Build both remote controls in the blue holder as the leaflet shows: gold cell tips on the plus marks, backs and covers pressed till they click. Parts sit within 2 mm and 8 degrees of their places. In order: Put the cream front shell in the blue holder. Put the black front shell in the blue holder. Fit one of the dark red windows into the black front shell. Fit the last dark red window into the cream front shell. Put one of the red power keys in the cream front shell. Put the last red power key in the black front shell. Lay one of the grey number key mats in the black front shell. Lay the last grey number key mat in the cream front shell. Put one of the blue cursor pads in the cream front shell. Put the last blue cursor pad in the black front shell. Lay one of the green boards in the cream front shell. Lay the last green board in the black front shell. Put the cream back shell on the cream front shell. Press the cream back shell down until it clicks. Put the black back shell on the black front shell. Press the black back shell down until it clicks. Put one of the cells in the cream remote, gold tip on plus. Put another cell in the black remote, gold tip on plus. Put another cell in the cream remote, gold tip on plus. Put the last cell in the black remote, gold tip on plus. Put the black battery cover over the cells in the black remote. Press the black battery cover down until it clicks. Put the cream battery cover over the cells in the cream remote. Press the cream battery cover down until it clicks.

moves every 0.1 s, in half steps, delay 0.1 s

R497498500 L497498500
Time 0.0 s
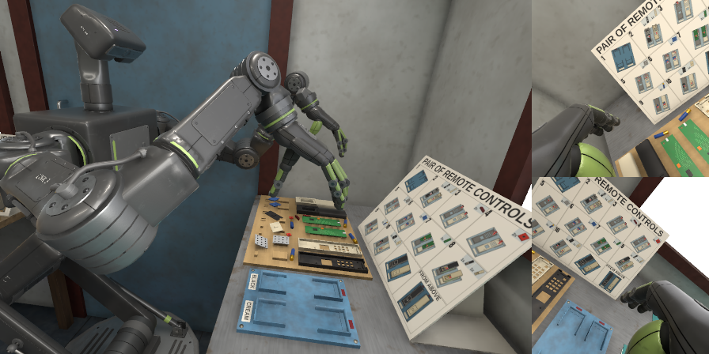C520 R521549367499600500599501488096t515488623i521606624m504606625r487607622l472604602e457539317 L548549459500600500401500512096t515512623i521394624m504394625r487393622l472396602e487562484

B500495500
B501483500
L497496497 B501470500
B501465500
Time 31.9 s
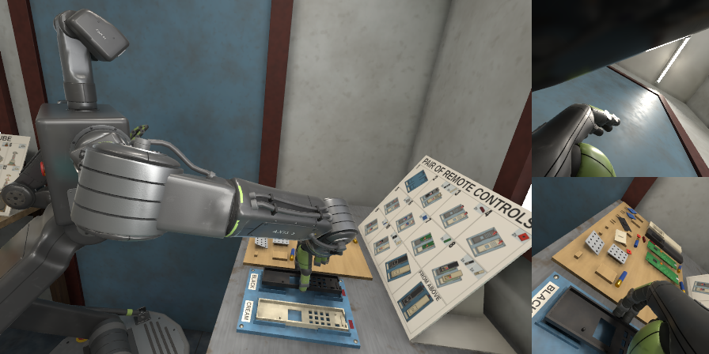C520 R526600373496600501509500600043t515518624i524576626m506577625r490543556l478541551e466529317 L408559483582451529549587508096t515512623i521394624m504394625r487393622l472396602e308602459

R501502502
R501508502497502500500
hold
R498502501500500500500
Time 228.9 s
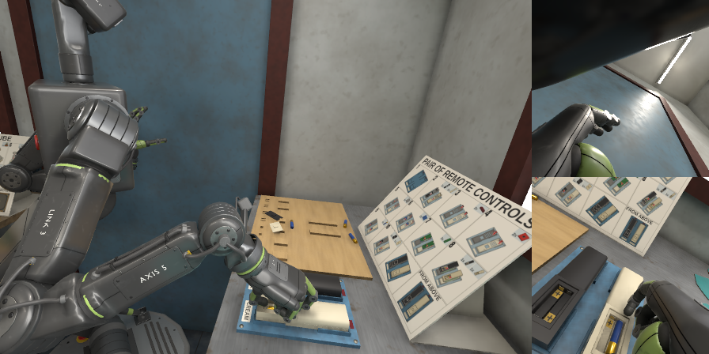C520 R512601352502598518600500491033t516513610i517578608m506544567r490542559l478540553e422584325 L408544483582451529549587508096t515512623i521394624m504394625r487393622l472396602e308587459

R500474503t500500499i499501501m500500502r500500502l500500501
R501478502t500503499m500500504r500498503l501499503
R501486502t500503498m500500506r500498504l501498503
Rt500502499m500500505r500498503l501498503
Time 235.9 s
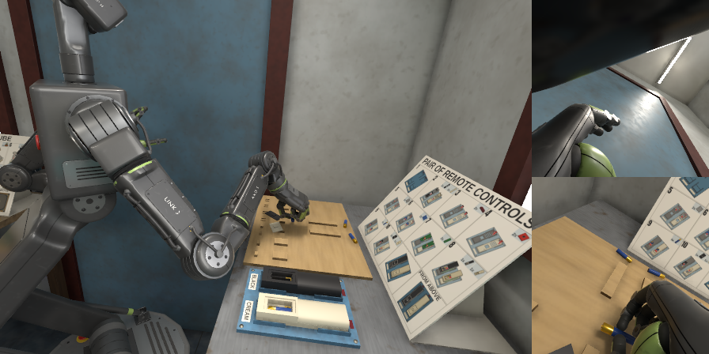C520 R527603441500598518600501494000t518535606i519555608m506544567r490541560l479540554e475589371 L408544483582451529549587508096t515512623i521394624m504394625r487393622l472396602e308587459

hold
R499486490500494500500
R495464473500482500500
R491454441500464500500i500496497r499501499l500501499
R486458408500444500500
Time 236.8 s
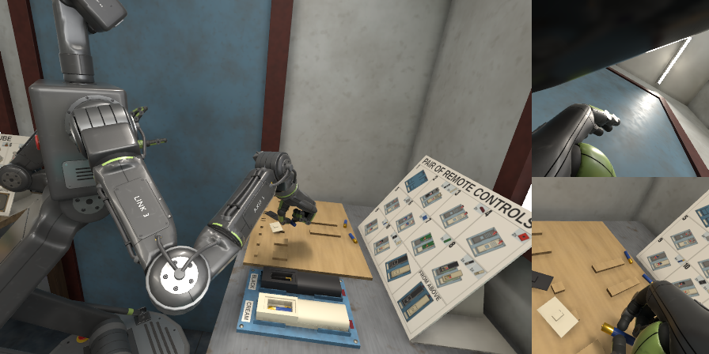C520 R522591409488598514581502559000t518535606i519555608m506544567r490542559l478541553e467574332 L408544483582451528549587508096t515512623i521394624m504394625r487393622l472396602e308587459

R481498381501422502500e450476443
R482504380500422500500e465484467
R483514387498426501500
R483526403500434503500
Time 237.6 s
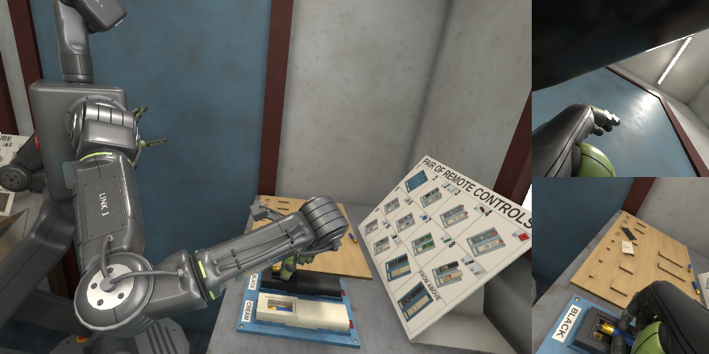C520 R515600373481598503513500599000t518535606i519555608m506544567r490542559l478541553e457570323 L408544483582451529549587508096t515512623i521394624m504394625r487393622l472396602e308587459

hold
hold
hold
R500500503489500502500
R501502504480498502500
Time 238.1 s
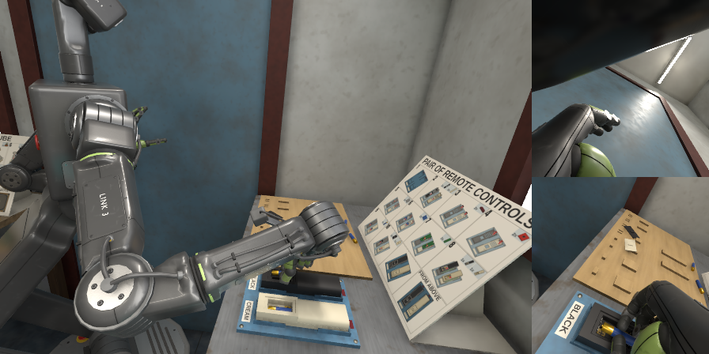C520 R515600373481598502513501599000t518535606i519555608m506544567r490542559l478541553e458569323 L408544483582451529549587508096t515512623i521394624m504394625r487393622l472396602e308587459

R501502504477498501500
R501502504480500502500
R501504504
R500506503497500500500
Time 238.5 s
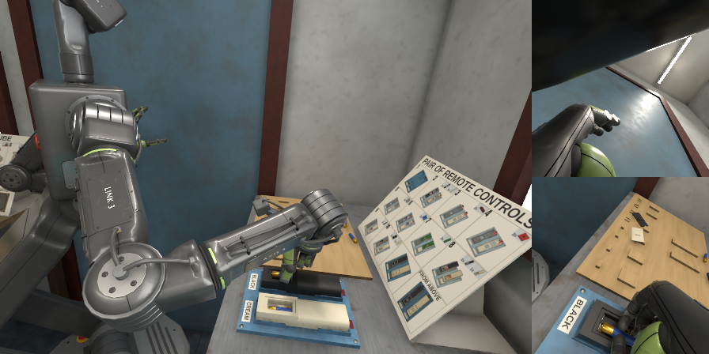C520 R515601373479597486512516598000t518535606i519555608m506544567r490542559l478541553e461565322 L408544483582451529549587508096t515512623i521394624m504394625r487393622l472396602e308587459

R500504503
R500502503
hold
hold
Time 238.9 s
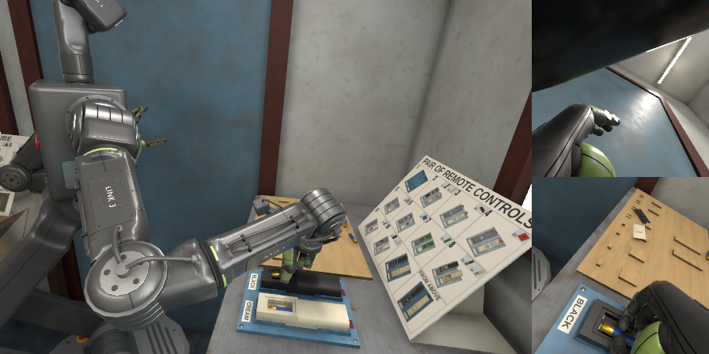C520 R515602373480597486512516598000t518534606i519555608m506544567r490542559l478541553e461565322 L408544483582451529549587508096t515512623i521394624m504394625r487393622l472396602e308587459

Rt500501500i500498499
Rt500501500i500501500
Rt500498500i500502500
Rt500495501i499505500
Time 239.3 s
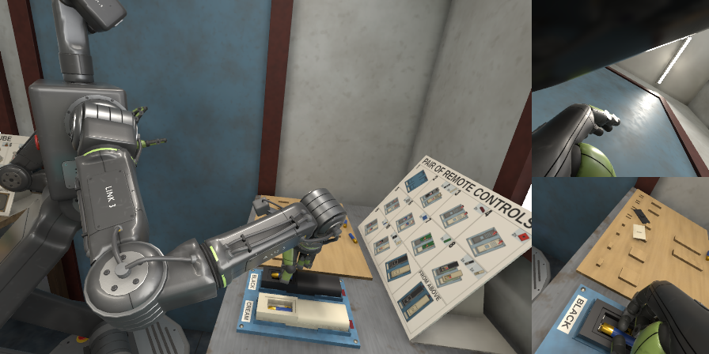C520 R515602373480597486512516598000t518534607i519555608m506544567r490542559l478541553e461565322 L408544483582451529549587508096t515512623i521394624m504394625r487393622l472396602e308587459

Rt500495500
Rt500498500
Rt500501499i499504501
hold
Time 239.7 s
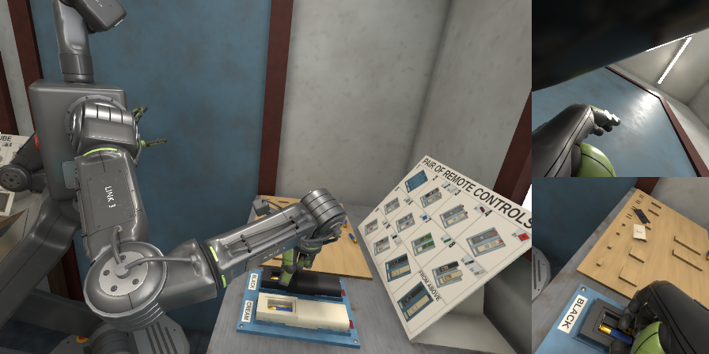C520 R515602372480597486512516598006t518530607i518558607m506544567r490542559l478541553e461565322 L408544483582451529549587508096t515512623i521394624m504394625r487393622l472396602e308587459

R500500503i499504502
R500496503
R503488503i499503501
R507480502
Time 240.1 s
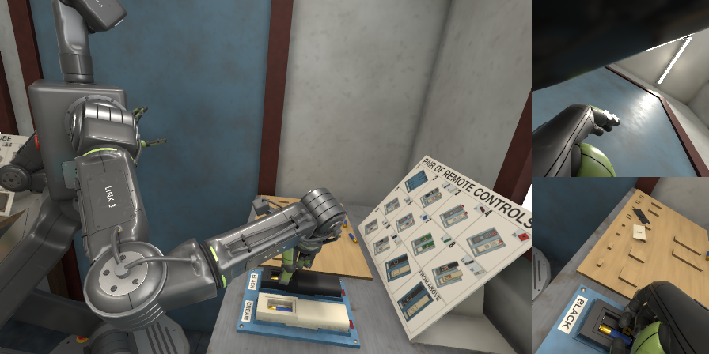C520 R515601373480597486512516598007t518531606i518562608m506544567r490542559l478541553e461565322 L408544483582451529549587508096t515512623i521394624m504394625r487393622l472396602e308587459

R511478501i500501499m500500503r500500502l500499502
R517482498m500500505r500500503l500498503
R516488500m500500506r500501504l500499502
R508494501t500501500m500499503r500500502l500500502
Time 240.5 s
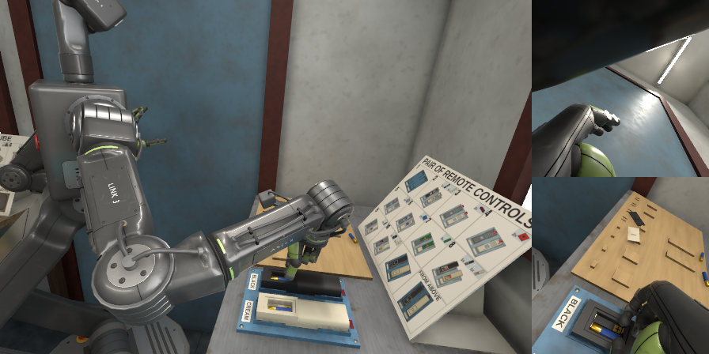C520 R518597372480597486512516598007t518531606i518563608m506544571r490542562l478540556e464562322 L408544483582451529549587508096t515512623i521394624m504394625r487393622l472396602e308587459

Rm500500502r500500502l501500502
Rm500500502
Rr500500502l501500502
Rr500499501
Rr500499501l500500501
R502500506r500499501l500499501
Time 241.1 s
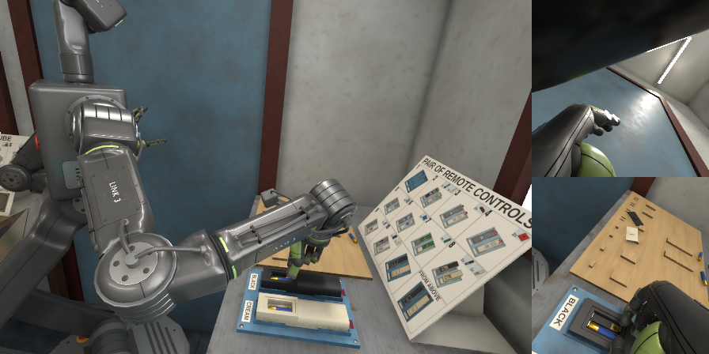C520 R518597372480597486512516598006t518532606i518563608m506543574r490541565l479540559e464562322 L408544483582451529549587508096t515512623i521394624m504394625r487393622l472396602e308587459

hold
hold
hold
R499498498502518499500
R496498493504538499500
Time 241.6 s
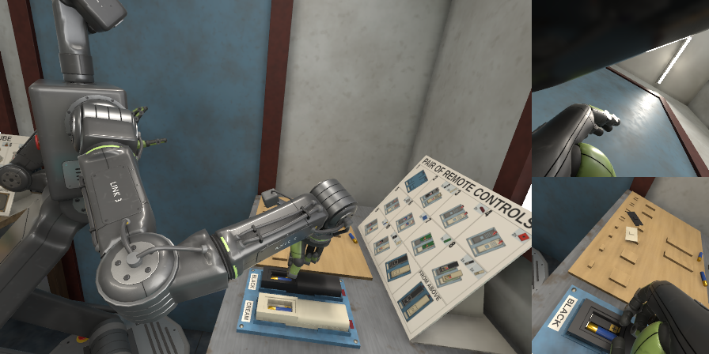C520 R519597372480597487514516598006t518532606i518563608m506543574r490541566l478539560e463563322 L408544483582451529549587508096t515512623i521394624m504394625r487393622l472396602e308587459

R497498487509556498500
R497496484509570495500
R494496484509576495500
R494496484509574492500
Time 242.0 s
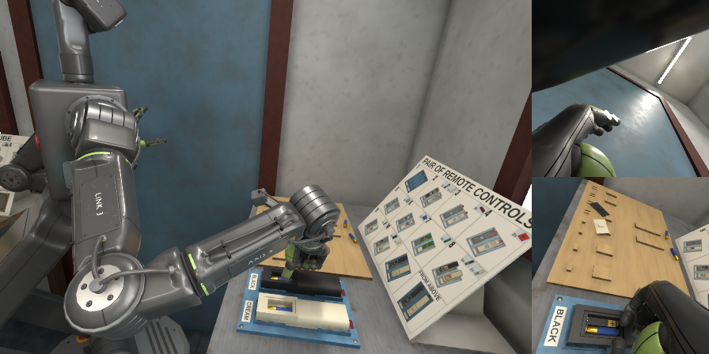C520 R518597369480598502556510582006t518532606i518563608m506543574r490541566l478539560e450573321 L408544483582451529549587508096t515512623i521394624m504394625r487393622l472396602e308587459

R495496486506566492500
R495496488505556493500
R498498494503542495500
R497500497502530496500
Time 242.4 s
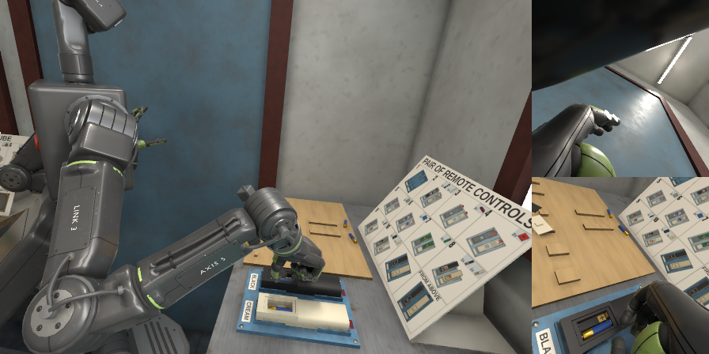C520 R517596366489598515588502548006t518532606i518563608m506543574r490541566l478539560e438581324 L408544483582451529549587508096t515512623i521394624m504394625r487393622l472396602e308587459

R498498501502516499500
hold
R500498503498500501500
hold
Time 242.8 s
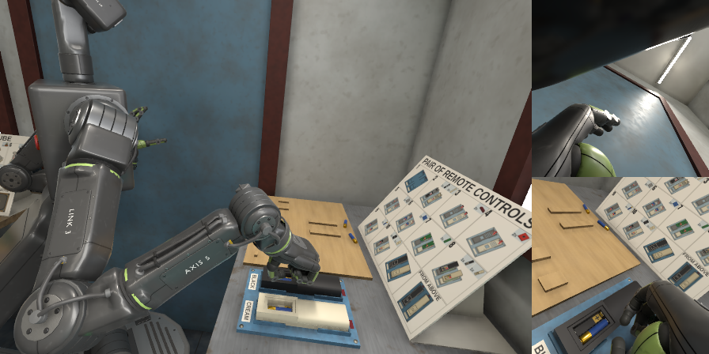C520 R517596366492598516592501538006t518532606i518563608m506543574r490541566l478539560e437582324 L408544483582451529549587508096t515512623i521394624m504394625r487393622l472396602e308587459

R505498506t500498500i500501500
R524498524500502500500
R548496548500506500500
R572492573499510498500
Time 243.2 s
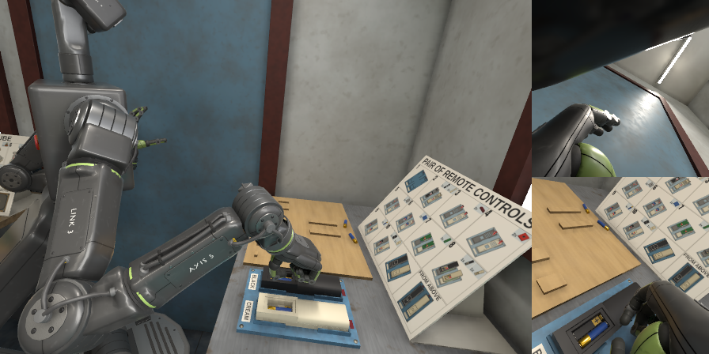C520 R520596369492598516593501537008t518530606i518564608m506543574r490541566l478539560e443581325 L408544483582451529549587508096t515512623i521394624m504394625r487393622l472396602e308587459

R588490588499514498500
R595490592500514500500
R597488595502514499500
R596490594500514497500e599488576
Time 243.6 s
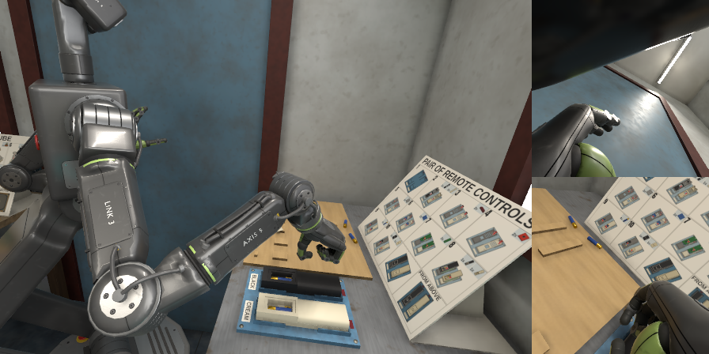C520 R539595388493598516596502529008t518530606i518564608m506543574r490541566l478539560e466574332 L408544483582451529549587508096t515512623i521394624m504394625r487393622l472396602e308587459

R595492595500514497500e589500598
R594498598502514499500e579502611
R595504595500514497500
R583518585500512497500
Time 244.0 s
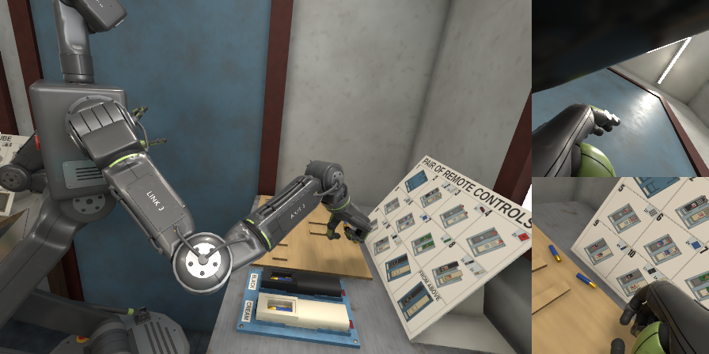C520 R560594407495598517598502519008t518530606i518564608m506543574r490541566l478539560e484573355 L408544483582451529549587508096t515512623i521394624m504394625r487393622l472396602e308587459

R566530569500510497500
R540540545
R517540522500504497500
R504526507
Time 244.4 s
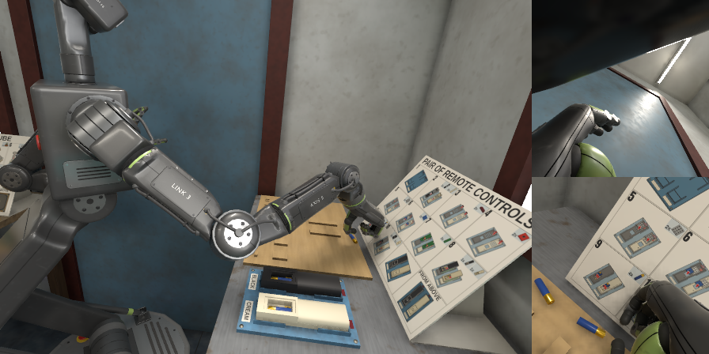C520 R572601420496599516599502513008t518530606i518564608m506543574r490541566l478539560e488573368 L408544483582451529549587508096t515512623i521394624m504394625r487393622l472396602e308587459

R500508503
hold
hold
hold
hold
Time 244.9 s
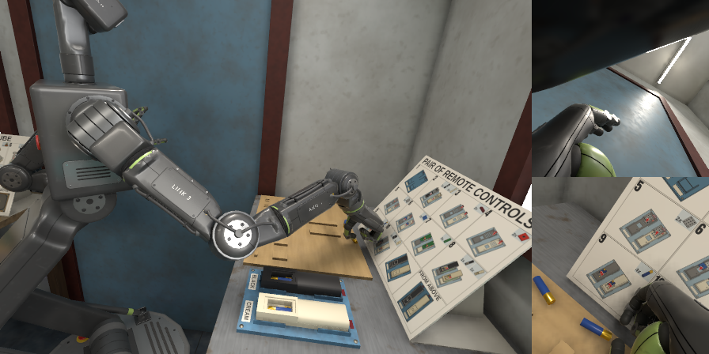C520 R573604420497599517599501512008t518530606i518564608m506543574r490541566l478539560e488574368 L408544483582451529549587508096t515512623i521394624m504394625r487393622l472396602e308587459

R498498501
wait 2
R495498515
R494502529501502502500
R494508532
R496514525
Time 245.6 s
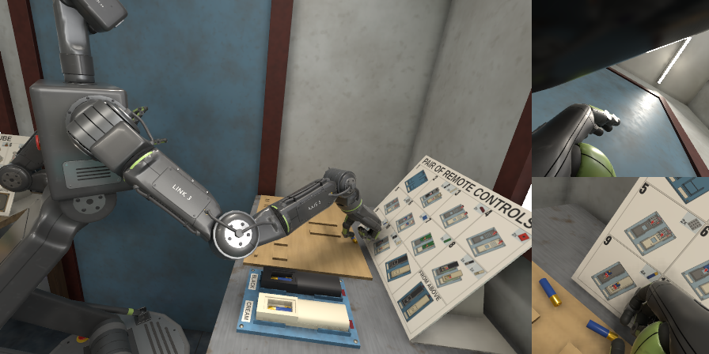C520 R572604424497598517599501511008t518530606i518564608m506543574r490541566l478539560e488575371 L408544483582451529549587508096t515512623i521394624m504394625r487393622l472396602e308587459

R498516515
R500512506
R500508500
R499506498
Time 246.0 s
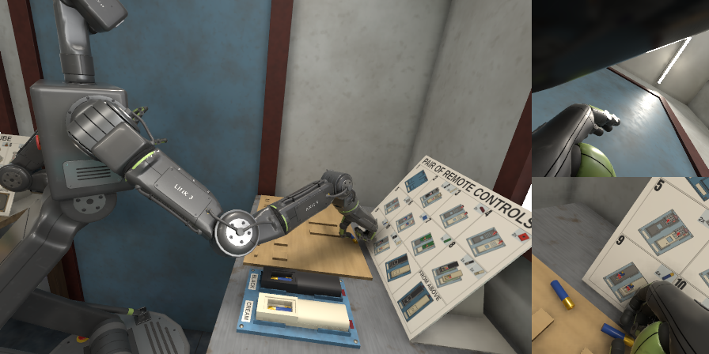C520 R572607426497598517599501511008t518530606i518564608m506543574r490541566l478539560e488575373 L408544483582451529549587508096t515512623i521394624m504394625r487393622l472396602e308587459

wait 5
R500500500
hold
hold
R503500500i499500500
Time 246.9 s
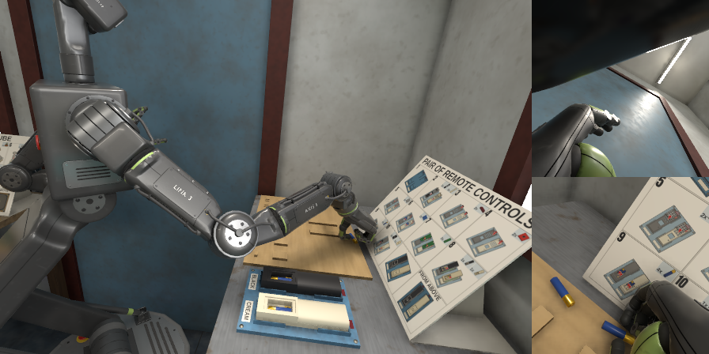C520 R571608426497598517599501511008t518530606i518564608m506543574r490541566l478539560e487576372 L408544483582451529549587508096t515512623i521394624m504394625r487393622l472396602e308587459

hold
R503500503
hold
hold
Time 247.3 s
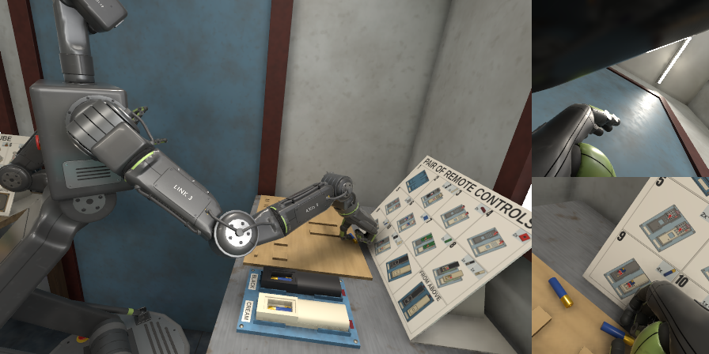C520 R572608426497598517599501511008t518530606i518564608m506543574r490541566l478539560e488576373 L408544483582451529549587508096t515512623i521394624m504394625r487393622l472396602e308587459

hold
Rt500505500i501495500
hold
Ri501495500
Ri500495500
Rt500501500i500495500
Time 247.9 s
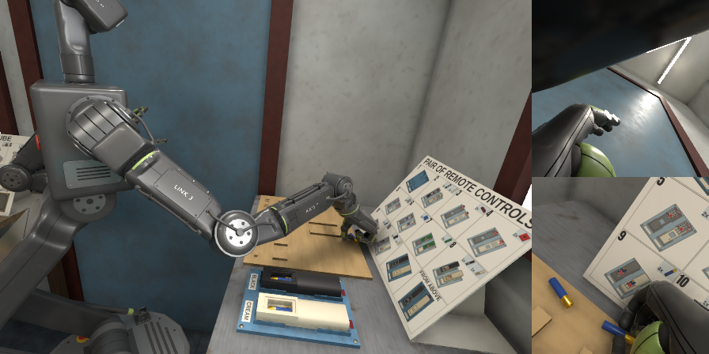C520 R572609426497598517599501511001t518535606i519558608m506543574r490541566l478539560e488576373 L408544483582451529549587508096t515512623i521394624m504394625r487393622l472396602e308587459

Rt500497500i500497500
Rt500500499i500499498m500500499l501500499
Rt500502499i500499498m500500497r500500497l501500497
Ri500497498
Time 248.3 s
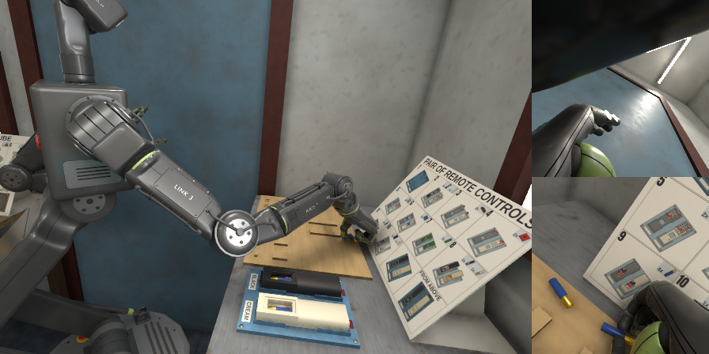C520 R572608426497598517599501511001t518534606i519556607m506543574r490541566l479539559e488576373 L408544483582451529549587508096t515512623i521394624m504394625r487393622l472396602e308587459

Rm500500497r500500497l501500497
Rt500502499m500500497r500500497
Rm500500497l500501498
Rt500503499m500500497r500501498
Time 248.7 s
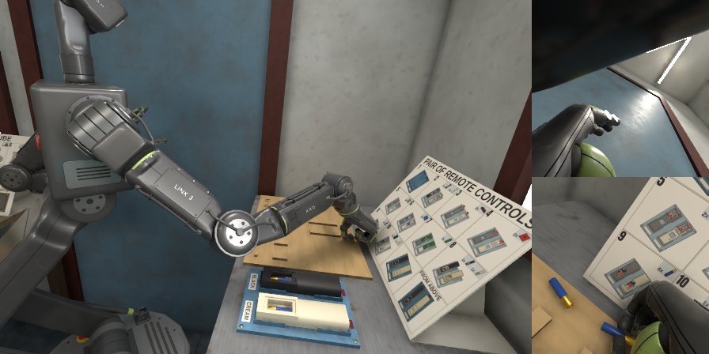C520 R572608426497598517599501511000t518534606i519556607m507543570r490540561l479539556e488576373 L408544483582451529549587508096t515512623i521394624m504394625r487393622l472396602e308587459

R500494500r500501498l500501499
R500488500
R498482501
R498480501
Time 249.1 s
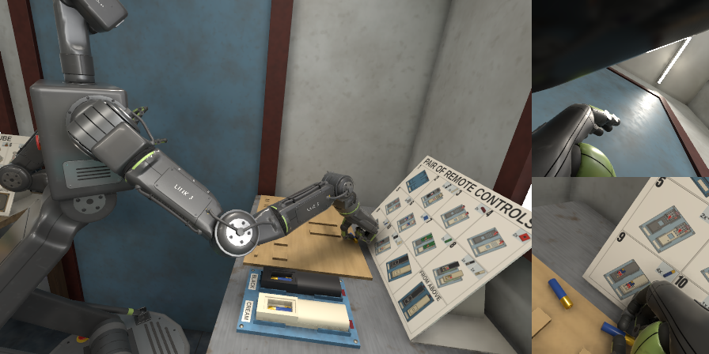C520 R572607426497598517599501511000t518535606i519556608m507543567r490541560l479540554e488575373 L408544483582451529549587508096t515512623i521394624m504394625r487393622l472396602e308587459

R498476501
R498478501
hold
hold
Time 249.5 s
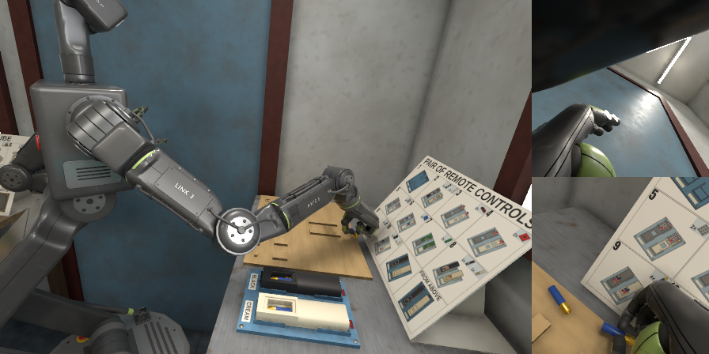C520 R572603426497598517599501511000t518535606i519556608m507543567r490541560l479540554e489574373 L408544483582451529549587508096t515512623i521394624m504394625r487393622l472396602e308587459

hold
R488476486502492499500
R472456468502482499500
R453454443503468497500
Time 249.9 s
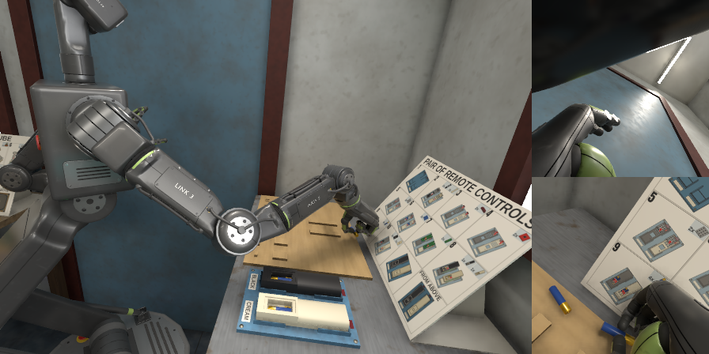C520 R571600424497598518599501515000t518535606i519556608m507543567r490541559l479540554e488574368 L408544483582451529549587508096t515512623i521394624m504394625r487393622l472396602e308587459

R434464422505456496500
R425472412505448496500
R422478409506446498500
R423484410507446499500
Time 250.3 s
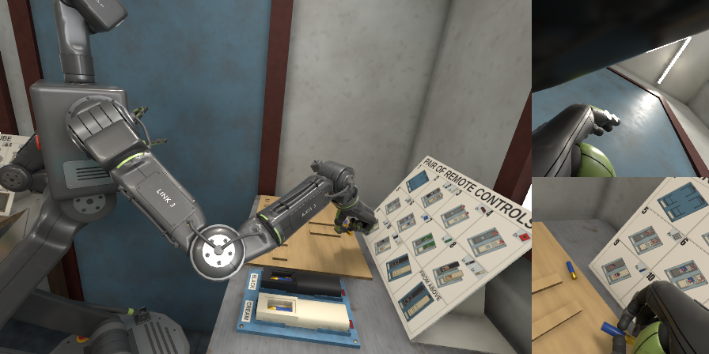C520 R556593407494598519589497546000t518535606i519556608m507543567r490541559l479540554e478572344 L408544483582451528549587508096t515512623i521394624m504394625r487393622l472396602e308587459

R423488410507444499500
R425492412507444499500e446494438
R423496410507444499500e450502456
R423500410507446502500e457504469
